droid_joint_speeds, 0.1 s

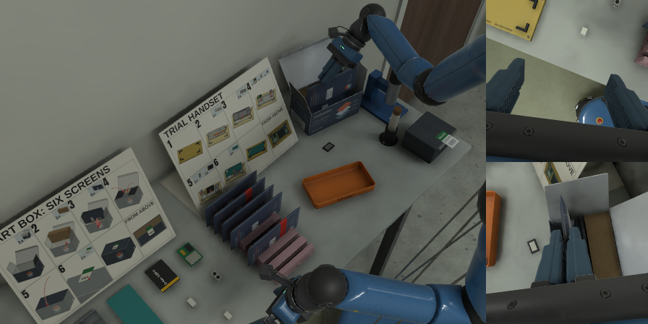R joints 50 22 72 39 -99 84, 485 -483 198, 41 49 -77, 77 -64 0, 8. L joints 18 -16 127 9 -83 146, 418 292 230, 47 0 -88, -26 -96 -14, 94. Torso joints 845. Base. Camera 311 774 1390, 20 -58 -79, -94 -33 0

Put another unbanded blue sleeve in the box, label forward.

[0.05, 0.09, -0.66, 0.04, 0.40, -0.43, 0.94, 0.01, -0.01, 0.00, 0.01, 0.00, -0.01, 0.00, 0.000, 0.000, 0.000, 0.00]
